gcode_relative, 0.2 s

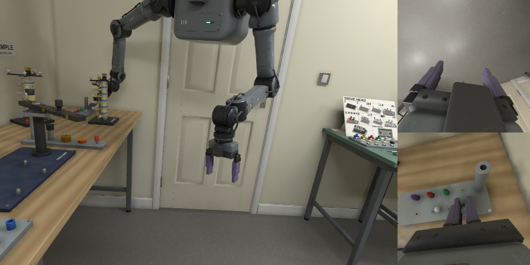R 100 -781 854, 42 -53 -74, -78 -62 0, 14. L 273 301 841, 0 11 -99, -5 -99 -11, 94. Base. Camera 960 623 1213, -81 -51 -29, -56 82 11

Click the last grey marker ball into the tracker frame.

T1 G91 G1 X-0.5 Y9.1 Z19.3 A0.0 B0.0 C1.0 S0.0
